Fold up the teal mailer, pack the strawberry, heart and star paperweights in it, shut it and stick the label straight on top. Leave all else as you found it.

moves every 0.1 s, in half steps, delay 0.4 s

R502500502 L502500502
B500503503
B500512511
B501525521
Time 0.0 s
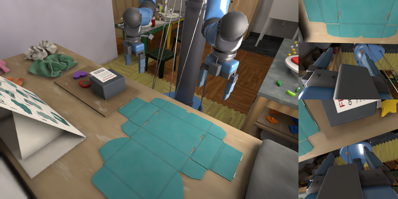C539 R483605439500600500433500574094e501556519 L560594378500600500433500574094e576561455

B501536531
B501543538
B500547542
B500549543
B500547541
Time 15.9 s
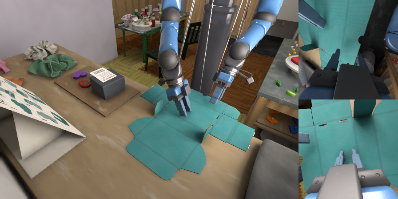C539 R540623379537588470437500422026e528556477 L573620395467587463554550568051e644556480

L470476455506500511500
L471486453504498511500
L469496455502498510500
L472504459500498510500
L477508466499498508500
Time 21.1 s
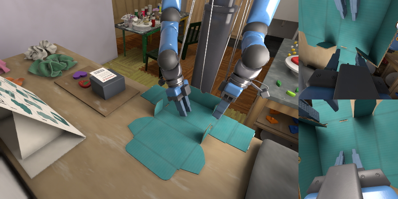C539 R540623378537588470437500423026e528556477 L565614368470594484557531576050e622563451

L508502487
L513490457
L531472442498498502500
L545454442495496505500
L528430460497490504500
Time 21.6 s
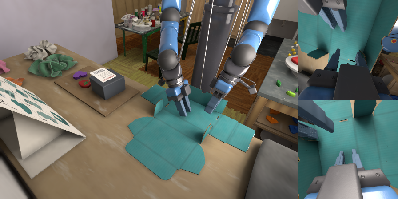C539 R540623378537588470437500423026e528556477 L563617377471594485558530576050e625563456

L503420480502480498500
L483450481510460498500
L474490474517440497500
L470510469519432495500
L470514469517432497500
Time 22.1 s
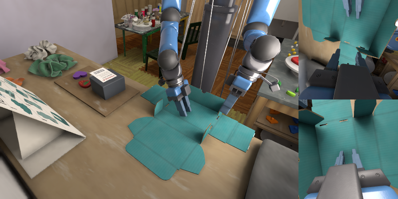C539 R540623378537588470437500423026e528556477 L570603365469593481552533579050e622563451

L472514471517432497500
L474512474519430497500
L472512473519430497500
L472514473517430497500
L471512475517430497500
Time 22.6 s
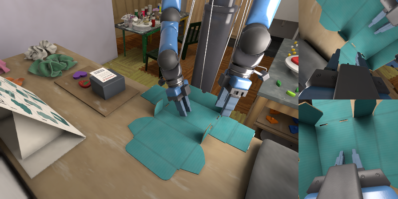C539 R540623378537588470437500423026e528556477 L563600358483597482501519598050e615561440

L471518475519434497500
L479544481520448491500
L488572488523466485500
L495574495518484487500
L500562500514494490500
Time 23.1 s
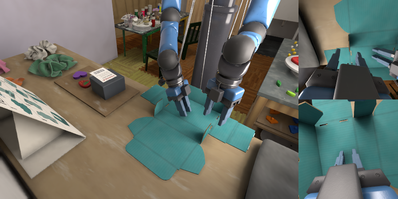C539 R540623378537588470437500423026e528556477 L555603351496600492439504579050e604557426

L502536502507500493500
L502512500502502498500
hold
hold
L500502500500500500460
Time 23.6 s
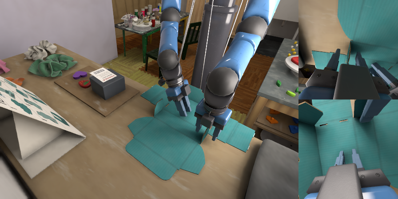C539 R540623378537588470437500423026e528556477 L552619349508599509423500563050e595548412

L500502500500500500460
L502502500500500500460
L502502500500500500460
L502502500500500500469
hold
L502504502
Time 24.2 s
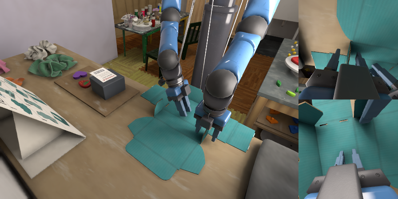C539 R540623378537588470437500423026e528556477 L552620349508599509423500564045e594548411

hold
hold
hold
hold
hold
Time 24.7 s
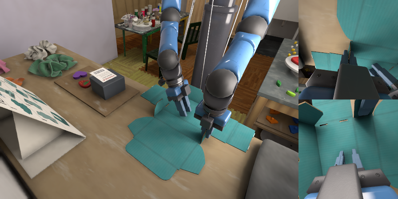C539 R540623378537588470437500423026e528556477 L552620349508599509423500564006e594548411

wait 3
L504502501493500505500
L504500503484500514500
L505500505474500522500
L507498505467500527500
L509500507461500532500
L511500510458500536500
L511504510458500534500
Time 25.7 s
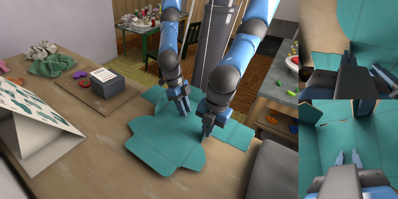C539 R540623378537588470437500423026e528556477 L553619350498600497423500564006e600554420

L511510510463500531500
L511514510470500524500
L509518507479500517500
L507520505491500509500
hold
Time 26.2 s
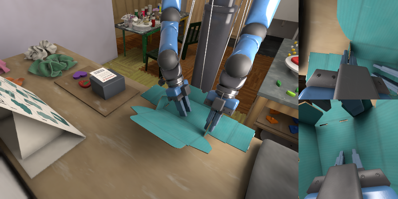C539 R540623378537588469437500423026e528556477 L554616352470588464423500564006e615562441

hold
R497500510502498500524
R490472515502500502500
R483428518
R479408529499502504500
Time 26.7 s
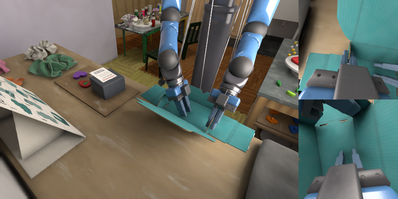C539 R540623378537588469437500422026e528556477 L555616353460578452423500564006e622563452

R485432560498504516500
R490466590495508530500
R496490607492510537500
R497502611490510539500
R497506613490510539500
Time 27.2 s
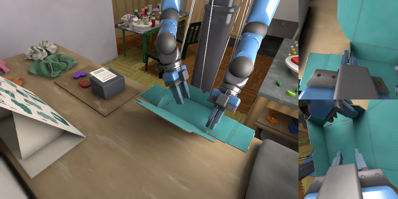C539 R535606387531590468436495424050e529560488 L555616353460578452423500564006e622563452

R497512611492512539500
R493532588493510535500
R489552557493506529500
R487560516497504518500
R488556488
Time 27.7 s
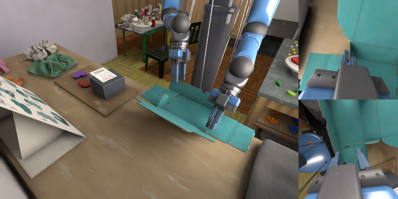C539 R534605415498591459435468431050e532563517 L555616353460578452423500564006e622563452

R486532486
R484508496
R475490492
R467482481
R469478467
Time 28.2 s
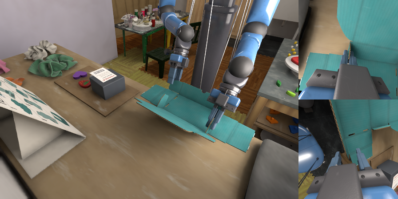C539 R530617423480588456439454436050e528561530 L555616353460578452423500564006e622563452

R478478458
R493482450
R507488444502500498500
R521498443505500495500
R531506444507498495500
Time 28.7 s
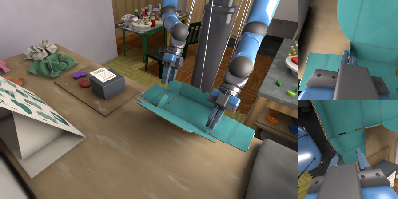C539 R522613417480588456439454435050e531561527 L555616353460578452423500564006e622563452

R542514452507498495500
R550518461507500495500
R552520478505500497500
R550522493
R538522504
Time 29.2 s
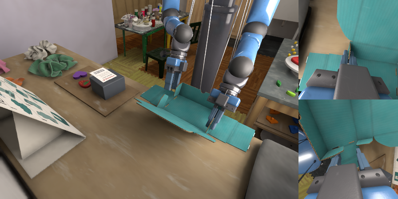C539 R526611403483590460438459433050e532563510 L555616353460578452423500564006e622563452

R525516506
R514510504
hold
hold
hold
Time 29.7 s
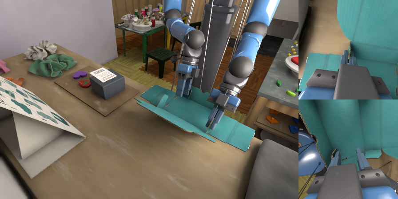C539 R538615399485591462437462432050e534562503 L555616353460578452423500564006e622563452

hold
hold
R501506496
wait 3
R473494502
R446480506
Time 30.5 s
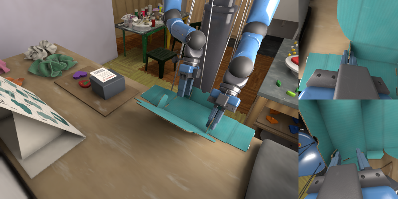C539 R539616399485591462437462432050e534562503 L555616353460578452423500564006e622563452

R438458521498500502500
R445438532493504503500
R463430519496518499500
R481432495501536492500
R488462476504556484500
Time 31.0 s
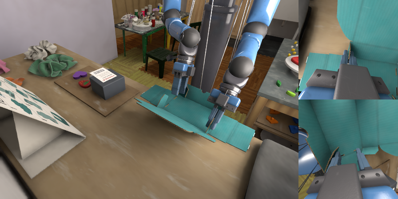C539 R531613400485591462437461432050e533562504 L556616353460578452423500564006e622563452

R486498470505570479500
R484514469506574477500
R484516471506574477500
R486514472504576476500
R486514472504576476500
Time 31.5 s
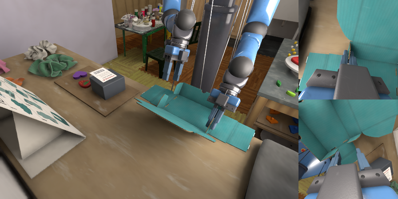C539 R522598400480593469412469463050e532562499 L555616353460578452423500564006e622563452

R486514470506574477500
R488518472508572477500
R491534476518562472500
R493552481529548468500
R496554489531528470500
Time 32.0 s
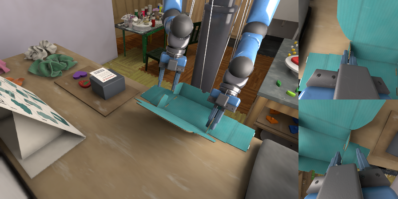C539 R518602392486598486406491532050e531558482 L555616353460578452423500564006e622563452

R500550498530508474500
R502532502521500483500
R501510504
hold
hold
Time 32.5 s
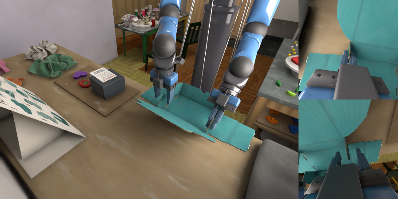C539 R516614388511598514423500563050e524547462 L555616353460578452423500564006e622563452

R502502498500500500460
R500502498500500500460
R500500498500500500460
hold
R502502500500500500460
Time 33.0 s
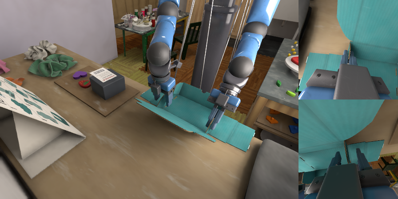C539 R516615388513598517423500563050e523546460 L555616353460578452423500564006e622563452

R502502502
hold
hold
hold
hold
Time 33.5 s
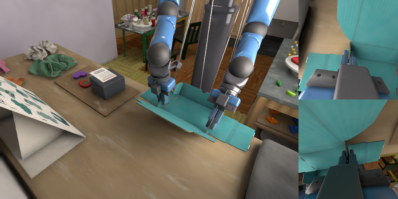C539 R516615388514598517423500563009e523546459 L555616353460578452423500564006e622563452

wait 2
R500504502 L504518503502500498540
R500508502 L504514503
R500510502
R502512502 L502504500
R503516507491500509500 L514494514498500500500
R506516511481498515500 L528488531496500501500
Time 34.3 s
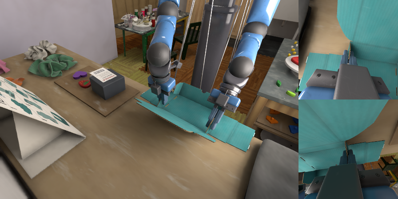C539 R516615388514598517422500563006e523546459 L556616353460578452423500564007e622563452

R512518516472498524500 L540486543493500505500
R513520518465500529500 L546492545495498505500
R515524521461500532500 L534516531497498504500
R515526521460498534500 L514536514498500502500
R515528521461498532500 L500536500
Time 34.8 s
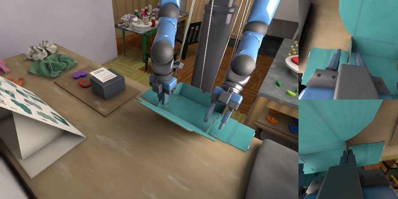C539 R516616388506599508423500563006e525549464 L560615357460578451423500564046e624563457

R513528518465500529500 L493524493
R510524514474500522500 L488516488
R508522511481498515500 L484516487
R505518507491498507500 L482518485
L484520487
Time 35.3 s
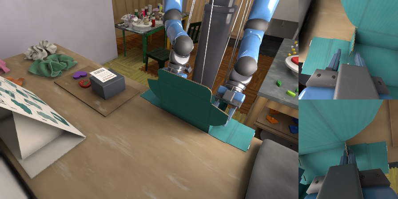C539 R520618392472590466423500564006e533561495 L565620362458575449423500563046e628562464

L487520492
L493518495
L496516497
hold
hold
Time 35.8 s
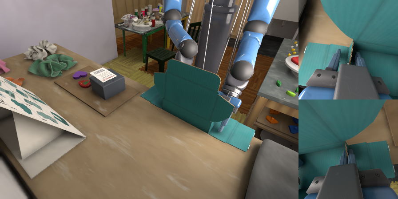C539 R521619393465583457423501563006e533562500 L560622358459576450423500564046e626562459

L498516500500500500460
L498518500500500500460
L498518500500498500460
hold
L500518500500500500465
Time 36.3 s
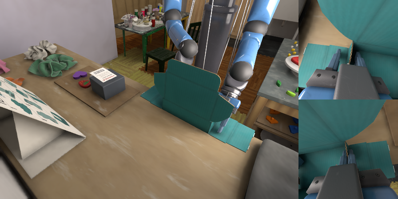C539 R521619393465583457423501563006e533562500 L560622358459576450423500564046e625562458

hold
hold
hold
hold
R501504504504500499510 L504522501
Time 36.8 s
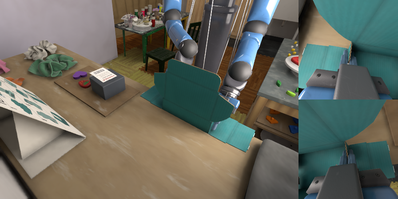C539 R521619393466583456422501563006e533562500 L559622358458576449423500564007e625562458

R501494504 L504524501
R507474509507500497500
R511452520509502491500
R512436538513500482500
R503432557512496472500
R480468576508492459500
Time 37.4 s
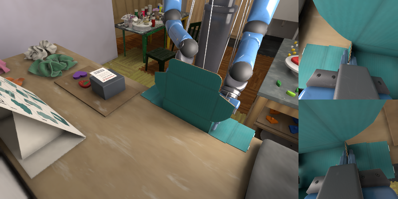C539 R521617393466584458422500563013e533562500 L559622358458575450423499564006e625562458

R456510590502490448500
R445526593498490445500
R448528589498490447500
R450532587498490449500
R448538585496492449500
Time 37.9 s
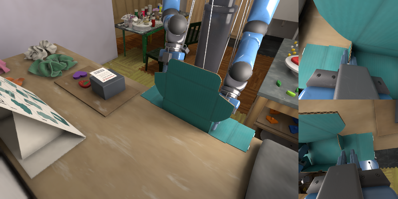C539 R519604409491593464421516560016e532563509 L559622358458575449423500564006e625562458

R457558566491494452500
R474586540486494459500
R487590520486496472500
R495572507489500482500
R501552496493500491500
